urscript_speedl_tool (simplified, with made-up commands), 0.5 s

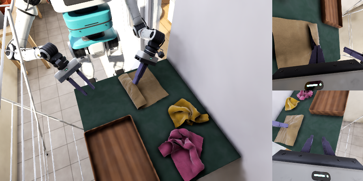R -270 701 500, 56 77 -32, -77 34 -53, 40. L -26 721 566, -45 73 -52, -66 -66 -36, 2. Base. Camera 784, -3 82 57, 100 3 0

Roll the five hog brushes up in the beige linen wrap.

right: speedl(in_tool([0.000, 0.000, 0.000, 0.00, 0.00, 0.00]), a=5)
right: rq_move(175)
left: speedl(in_tool([-0.004, -0.044, 0.015, -0.19, 0.01, -0.05]), a=5)
left: rq_move(249)
set_base([0.000, 0.000, 0.000])
